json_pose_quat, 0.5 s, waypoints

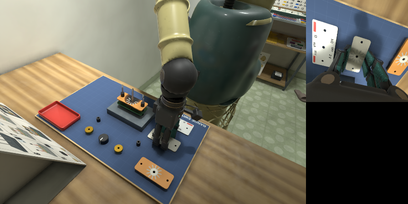R 602 155 830, 0 0 -100, 98 20 0, 43. Camera 927 346 1291, -59 -47 -65, -68 73 10
{"arm": {"position": [0.602, 0.155, 0.830], "rotation": [0.000, 0.631, 0.776, -0.001], "gripper": 0.043}}

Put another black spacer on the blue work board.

{"arm": {"position": [0.602, 0.155, 0.832], "gripper": 0.054}}
